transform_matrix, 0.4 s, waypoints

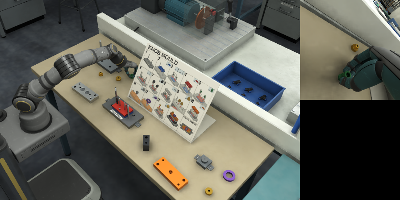R 596 -85 21, 0 0 -100, 87 -50 0, 9, tips 12 28 104, 17 50 105, 3 47 105. Base. Camera -242 -1083 1151, 49 50 -71, 72 -70 0
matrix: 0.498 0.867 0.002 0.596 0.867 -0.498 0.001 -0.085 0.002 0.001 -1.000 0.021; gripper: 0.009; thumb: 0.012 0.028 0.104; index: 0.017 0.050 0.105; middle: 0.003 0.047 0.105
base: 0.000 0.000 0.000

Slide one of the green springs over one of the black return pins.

matrix: 0.530 0.848 0.000 0.536 0.848 -0.530 0.000 -0.101 0.000 0.000 -1.000 0.084; gripper: 0.000; thumb: 0.013 0.036 0.102; index: 0.017 0.046 0.103; middle: 0.003 0.046 0.105
